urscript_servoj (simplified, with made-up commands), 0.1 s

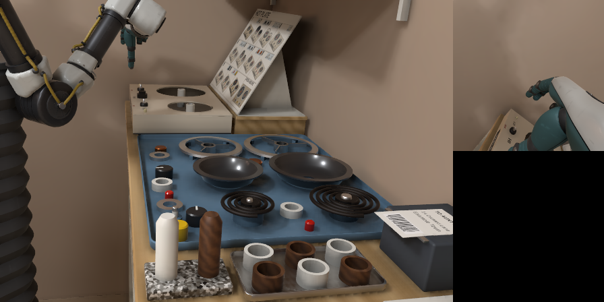R joints 19 2 120 54 -84 -33, 500 -58 197, 30 46 -84, 46 70 54, 87, tips 15 -5 124, 23 95 126, 6 99 125, -10 40 66, -21 39 59. Torso joints 423. Base. Camera -422 -1060 369, 78 54 -32, 59 -81 6
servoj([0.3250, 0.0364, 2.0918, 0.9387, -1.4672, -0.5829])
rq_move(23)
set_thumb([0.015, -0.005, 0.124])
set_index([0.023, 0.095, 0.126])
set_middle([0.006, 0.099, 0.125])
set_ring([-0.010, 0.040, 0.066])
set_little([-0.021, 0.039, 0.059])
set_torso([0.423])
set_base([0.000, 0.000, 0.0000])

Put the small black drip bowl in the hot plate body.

servoj([0.1919, 0.0995, 2.2249, 0.8540, -1.3589, -0.4811])
rq_move(73)
set_thumb([0.015, 0.007, 0.125])
set_index([0.023, 0.086, 0.126])
set_middle([0.006, 0.088, 0.125])
set_base([0.000, 0.000, 0.0002])
